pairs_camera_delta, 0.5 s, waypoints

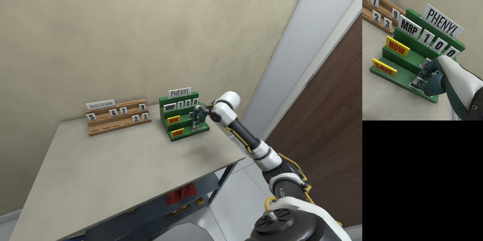R 80 12 659, -24 75 62, -42 -65 63, 0, tips 15 38 123, 24 53 125, 7 52 125, -10 43 56, -22 42 51. Base. Head -28 35. Camera 513, 5 -76 -65

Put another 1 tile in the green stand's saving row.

position x=-1 y=+11 z=+9 rotation rx=-0.2 ry=-0.4 rz=-0.9 grip=+1 thumb thumb_x=+2 thumb_y=+13 thumb_z=-5 index index_x=-1 index_y=-6 index_z=-2 middle middle_x=-1 middle_y=-7 middle_z=-3 ring ring_x=+0 ring_y=+0 ring_z=+0 little little_x=+0 little_y=+0 little_z=+0 | base forward=+0 left=+0 turn_left=+0.0
